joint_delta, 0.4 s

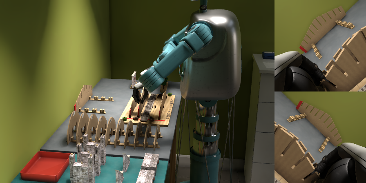R joints 53 38 -92 131 6 -90 89, 361 -104 79, 6 1 -100, 100 5 6, 1, tips 15 38 124, 24 54 126, 6 54 126. L joints 54 34 -96 129 5 -96 97, 353 99 71, 7 0 -100, -100 -5 -7, 1, tips 15 -39 125, 24 -55 126, 6 -55 126. Torso joints 367. Base. Camera -45 2170 817, 19 -93 -31, -98 -20 0

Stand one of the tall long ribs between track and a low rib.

R500500499499499501500508t500495500i500506500m500506500 L500500500500500500500508t500506500i500494500m500494500 B500500500
